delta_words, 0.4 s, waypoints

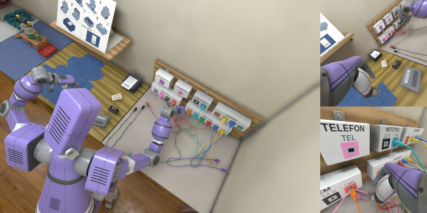R 236 1132 652, -5 87 50, 100 0 9, 11, tips 15 28 124, 15 66 125, 6 43 74, -10 40 66. L -438 987 665, 1 100 0, -77 0 -63, 15, tips 15 -25 124, 15 -68 125, 6 -43 75, -10 -40 67. Base. Camera 1251, 9 86 50, 99 -10 0

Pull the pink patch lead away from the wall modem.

R right 9 down 66 away 32 close 1t500501500i500499500m500500500r500500500 L open 1t500501500i501500500m500500500r500500500 B500500500
